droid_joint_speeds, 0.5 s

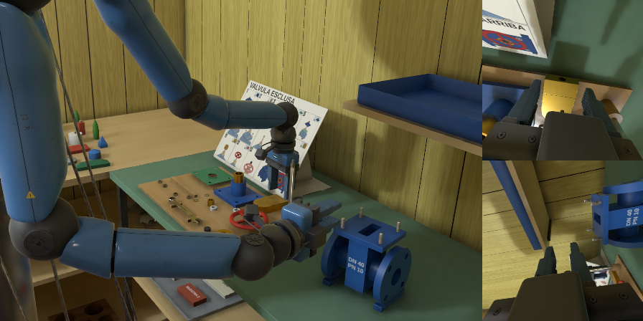R joints -9 -6 89 99 -38 -11, 540 -2 1027, 68 73 0, 0 0 -100, 25. L joints 37 26 54 0 -80 -3, 480 513 838, 0 0 -100, 55 -84 0, 66. Torso joints 800. Base. Camera 373 -938 1497, 0 93 -37, 100 1 2

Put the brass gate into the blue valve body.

[0.00, 0.00, 0.00, 0.00, 0.00, 0.00, 0.74, 0.01, 0.03, -0.14, 0.00, 0.11, -0.01, 0.30, 0.000, 0.000, 0.000, 0.000]
